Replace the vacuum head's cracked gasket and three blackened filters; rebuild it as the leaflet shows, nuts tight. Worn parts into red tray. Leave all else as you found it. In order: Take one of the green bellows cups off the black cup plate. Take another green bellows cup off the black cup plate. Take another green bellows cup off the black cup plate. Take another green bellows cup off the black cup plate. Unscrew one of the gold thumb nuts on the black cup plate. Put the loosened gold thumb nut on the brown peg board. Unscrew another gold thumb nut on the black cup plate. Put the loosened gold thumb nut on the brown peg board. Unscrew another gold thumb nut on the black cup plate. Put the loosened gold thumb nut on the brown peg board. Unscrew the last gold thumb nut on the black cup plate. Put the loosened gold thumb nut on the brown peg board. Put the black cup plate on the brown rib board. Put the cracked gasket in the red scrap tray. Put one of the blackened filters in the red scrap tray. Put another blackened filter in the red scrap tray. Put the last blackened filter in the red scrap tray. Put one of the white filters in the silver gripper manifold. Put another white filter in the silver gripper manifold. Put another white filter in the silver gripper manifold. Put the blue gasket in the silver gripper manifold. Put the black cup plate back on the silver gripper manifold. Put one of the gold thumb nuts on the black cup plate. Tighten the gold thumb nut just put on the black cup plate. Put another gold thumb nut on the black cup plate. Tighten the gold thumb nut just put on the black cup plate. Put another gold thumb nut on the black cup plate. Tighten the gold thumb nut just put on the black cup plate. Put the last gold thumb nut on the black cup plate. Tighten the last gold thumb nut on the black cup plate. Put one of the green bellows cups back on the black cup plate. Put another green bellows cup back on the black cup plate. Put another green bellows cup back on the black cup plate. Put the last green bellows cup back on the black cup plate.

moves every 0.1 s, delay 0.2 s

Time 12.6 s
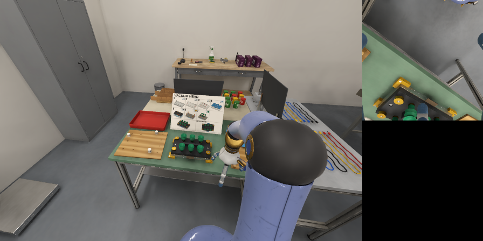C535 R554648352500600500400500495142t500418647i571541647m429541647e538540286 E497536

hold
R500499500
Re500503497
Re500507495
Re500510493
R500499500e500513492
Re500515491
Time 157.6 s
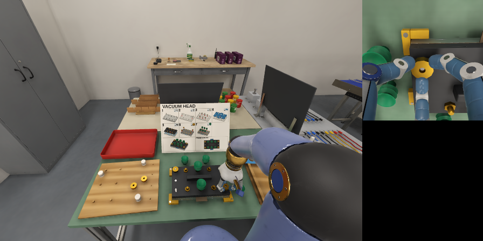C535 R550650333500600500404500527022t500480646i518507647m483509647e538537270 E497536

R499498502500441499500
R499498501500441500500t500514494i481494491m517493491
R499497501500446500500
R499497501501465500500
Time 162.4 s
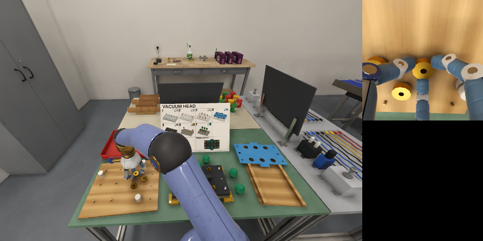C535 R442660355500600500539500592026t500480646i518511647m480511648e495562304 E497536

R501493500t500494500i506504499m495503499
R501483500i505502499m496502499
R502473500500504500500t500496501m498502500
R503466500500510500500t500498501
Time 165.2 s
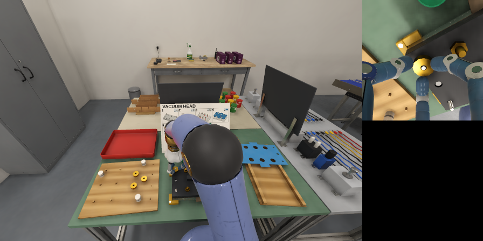C535 R494651356500600500553500415023t500479644i517509643m483509644e512545290 E497536

hold
Ri500500501m499500500
Rt500504500i495497500m504498500
hold
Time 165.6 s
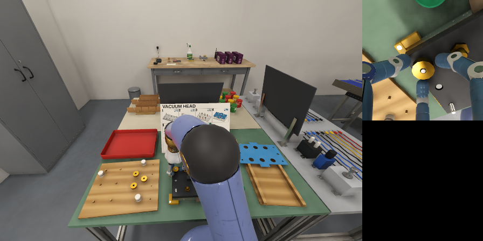C535 R494652356500600500553500415038t500474646i524514647m476513647e512545290 E497536

Rt500504500i494497499m504498500
Rt500504500i495497499m504498500
Rt500504500i499499499m504498500
Rt500504500m504498500
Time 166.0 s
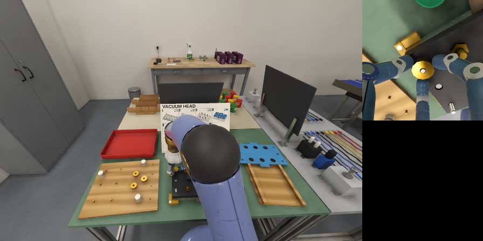C535 R494652356500600500553500415028t500479646i519511647m481511647e512545290 E497536

Rt500501500i497498499m501499500
Rt500505497i490494496m507496496
Rt500509496i485491494m511493494
Rt500509496i486492494
R500500500500486500500i487493494
R500500500500463500500
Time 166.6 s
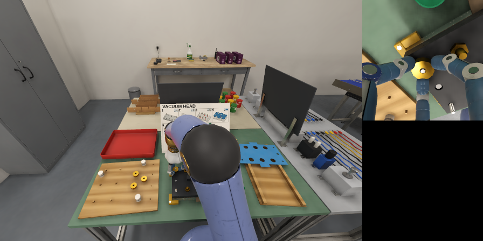C535 R494652356500600500553500415024t500481646i518510647m483510646e512545290 E497536

R499499500500449500500i488492494
R499499500500445500500t500509496m512495494
R500500500500445500500t500510495i486490492m514494493
R500499499500444500500t500511495i485489492m516492492
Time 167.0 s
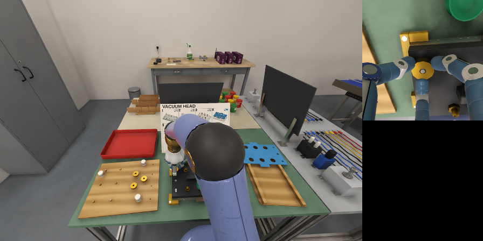C535 R494652356500600500594500466024t500481646i517511647m482510646e515545291 E497536

R500499499500444500500t500512495i484489491
R500499500500445500500
R500499500500444500500
R500499500500444500500
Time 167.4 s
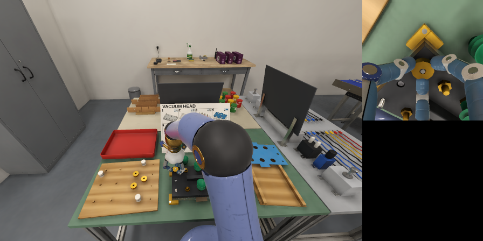C535 R494652356500600500588500547023t500481646i517510647m483510646e518544292 E497536

R500499500500445500500
R500499500500445500500
R500499500500444500500
R500499500500444499500
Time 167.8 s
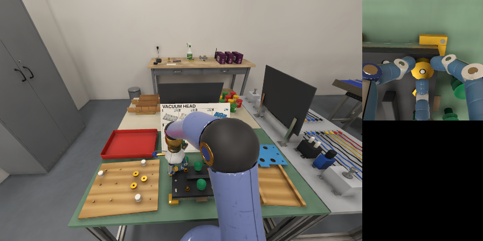C535 R494652356500600500524500597023t500481646i517510646m482509646e522544293 E497536

R500499500500444499500m517493491
R500499500499445500500
R500499501500445500500
R500499501500445500500
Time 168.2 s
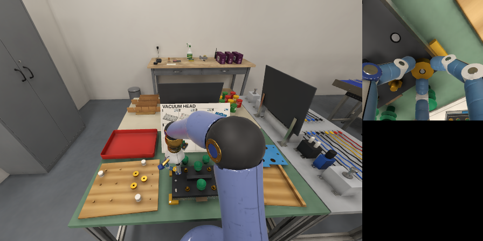C535 R494652356500600500443500582023t500481646i517510646m483510646e525544295 E497536

R500499500500445499500
R500499500500444499500
R500499500500444500500
R500499500500445500500
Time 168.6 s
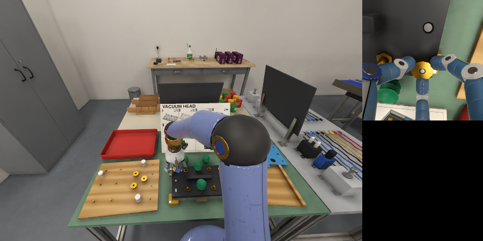C535 R494652356501600500401501513023t500481646i517510646m483510646e528545296 E497536

R500499500500444500500
R500499501500444500500
R500499500500444500500
R500499500500444500500
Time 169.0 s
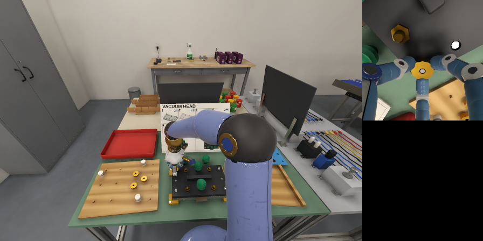C535 R494652356500600500424500435023t500481646i517510647m483510646e531545298 E497536

R500500500500444500500
R500499500500444500500
R500499500500445500500
R500500500500445500500
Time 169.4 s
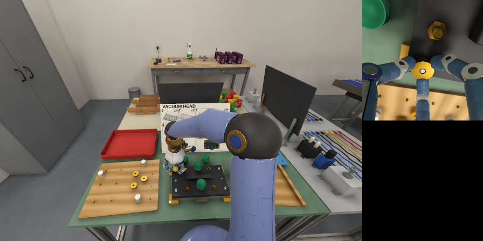C535 R494652356500600500497500400023t500481646i517510647m483510646e535546300 E497536

R500500500500459500500
R500499500500482500500
hold
Rt500508496i489492494m511495495
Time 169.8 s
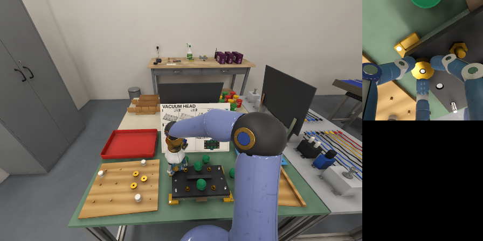C535 R494652356500600500553500415023t500481646i517510647m483510646e538547302 E497536

R500500500500500500500i490493495
Rt500504498i495497498m505498498
R500499500500502500500t500500501i499500500m501500500
R500499500500507500500t500499500i501500500m499500500
R500500500500512500500t500499500i501500500m499501500
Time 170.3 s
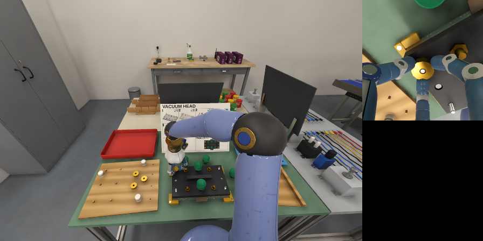C535 R494652356500600500552500414025t500480646i518511647m482510646e538547302 E497536

R500500500500525500500t500498499i501501499m498501499
R500500500500543500500t500497500i502502500m497501500
R500500500500554501500t500496500i503502500m497501500
R500499500501557501500
